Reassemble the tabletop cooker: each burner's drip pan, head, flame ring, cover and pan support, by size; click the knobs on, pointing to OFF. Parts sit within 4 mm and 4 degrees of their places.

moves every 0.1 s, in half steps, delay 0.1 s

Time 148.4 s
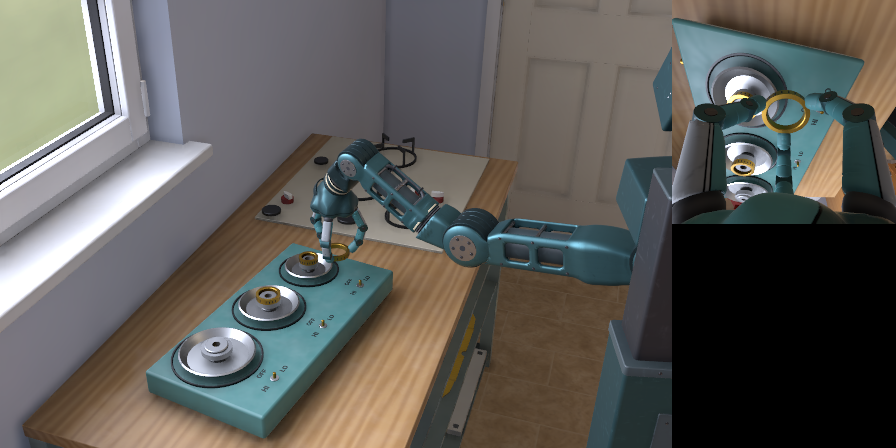C529 R495715606500600500568500427052t500468652i531518652m470517652e560683562

Ri477488491m523488491 B455499519
B461499517
R502500503 B467499514
B474499510
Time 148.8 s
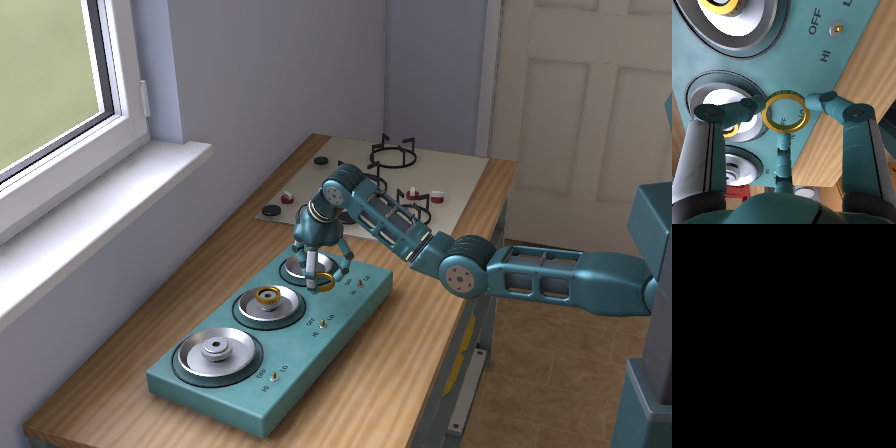C529 R488715580500600500572500431052t500468652i531518652m470517652e555683540

B481500507
B488500504
B495500503
B504500509
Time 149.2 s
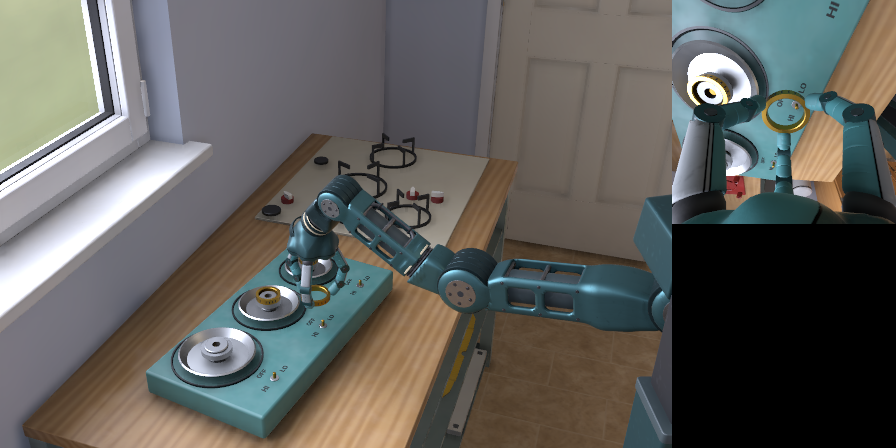C529 R487715573500600500573500432052t500468652i531518652m470517652e555683533

R500500503i477488491m523488491 B515500521
Ri477488491m523488491 B526500536
R497502502i477488491m523488491 B536501549
Ri477488491m523488491 B544502561
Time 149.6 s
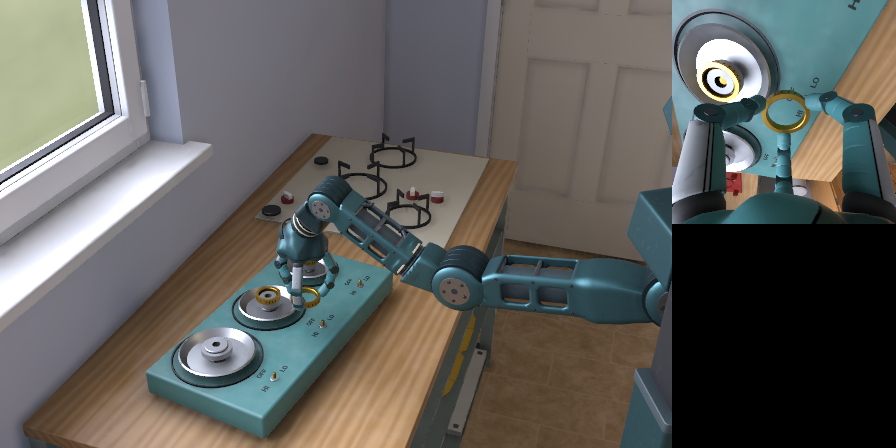C529 R478715570500600500579500439052t500468652i531518652m470517652e549683537

R499500498i477488491m523488491 B550503568
R499500498500498500500i477488491m523488491 B554504573
Ri477488491m523488491 B556504574
Ri477488491m523488491 B554504571
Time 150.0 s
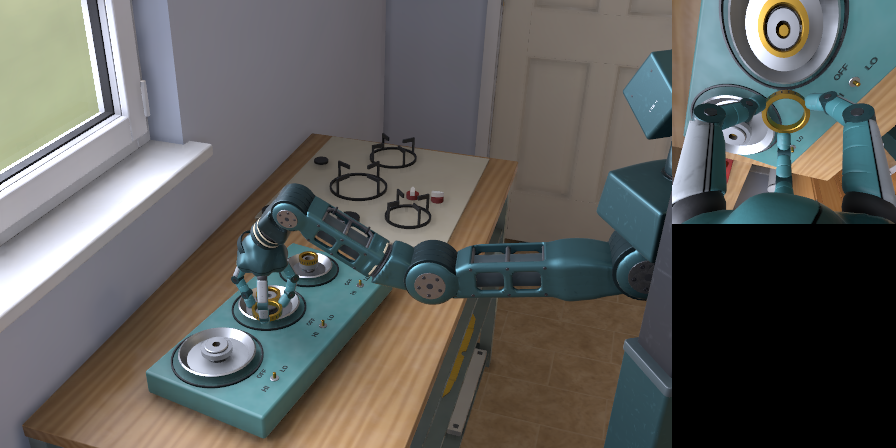C529 R460715558500600500591500458052t500468652i531518652m470517652e536683541

R500498500i477488491m523488491 B550503567
Ri477488491m523488491 B545503559
R502498499i477488491m523488491 B537502549
Ri477488491m523488491 B528502536
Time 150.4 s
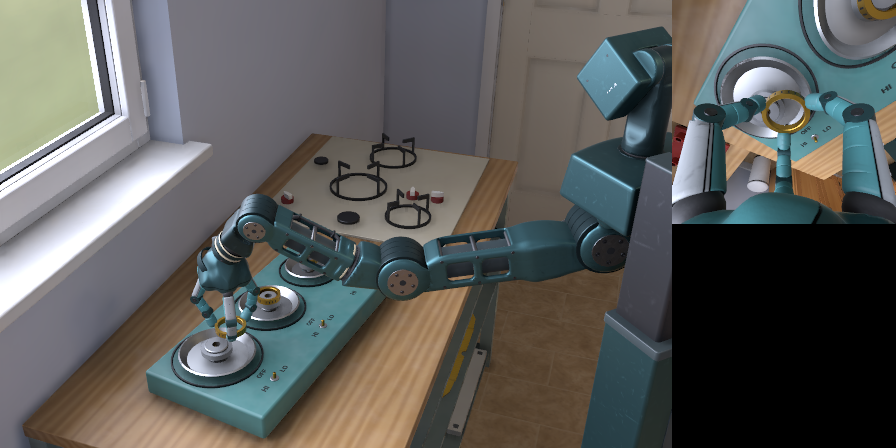C529 R446715546500600500597500475052t500468652i531518652m470517652e524683543

R501498502i477488491m523488491 B517501521
Ri477488491m523488491
R503496500500502500500i477488491m523488491
Ri476488491m523488491
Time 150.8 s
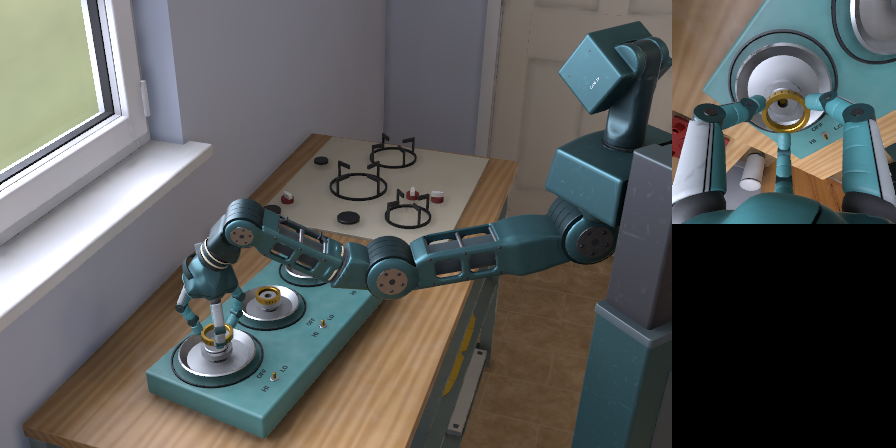C529 R443715543500600500598500478052t500468652i531518652m470517652e522682543

Ri476488491m523488491
Ri477488491m523488491
Ri477488491m523488491
Ri477488491m523488491
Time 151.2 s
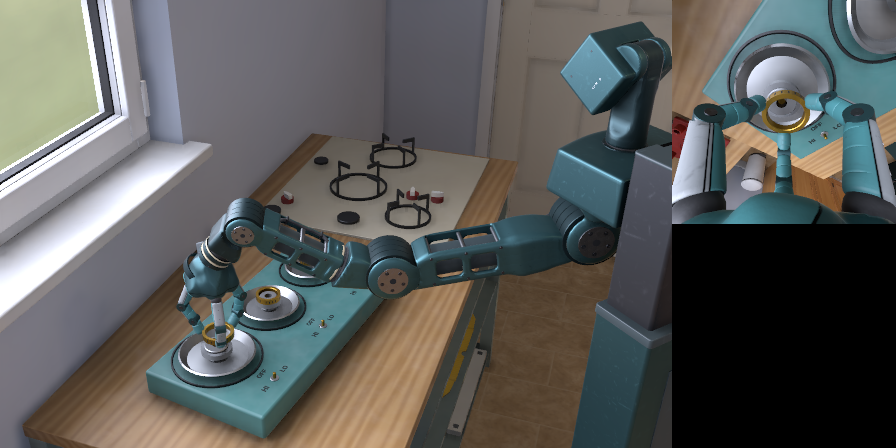C529 R443715544500600500598500478052t500468652i531518652m470517652e522682543

Ri477488491m523488491
Ri477488491m523489491
Ri476489491m523489491
R500502500i476489491m523489491
R494512499i476489491m523489491
